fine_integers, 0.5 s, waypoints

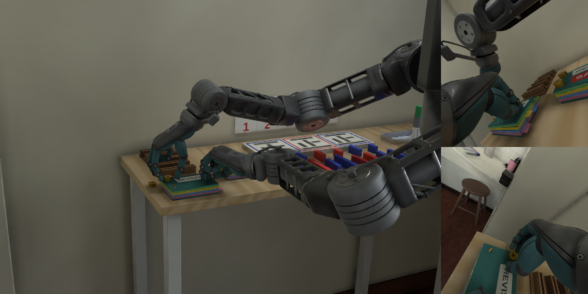R 693 -122 44, 0 0 -100, 98 18 0, 27, tips 15 26 124, 23 68 125, 7 68 125, -10 40 66. L 594 -129 37, 58 -35 -74, -63 38 -67, 0, tips 16 -48 122, 25 -49 125, 6 -50 126, -10 -41 62. Base. Camera 578 1203 541, -1 -95 -30, -100 1 2
69281,-12202,4436,20061,24154,14,2693,1513,2580,12423,2335,6763,12548,664,6783,12504,-986,3998,6552,59375,-12935,3737,-12962,22987,-8904,0,1554,-4762,12217,2514,-4926,12529,626,-4955,12570,-979,-4099,6208,0,0,0

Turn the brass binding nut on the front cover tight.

69435,-12330,4608,7112,30551,152,2757,1524,2562,12426,2331,6757,12549,662,6790,12501,-984,3998,6562,59301,-12761,3068,-12976,23145,-8714,0,1592,-4762,12245,2282,-4469,12311,553,-4577,12306,-981,-4095,6127,-8,14,-1
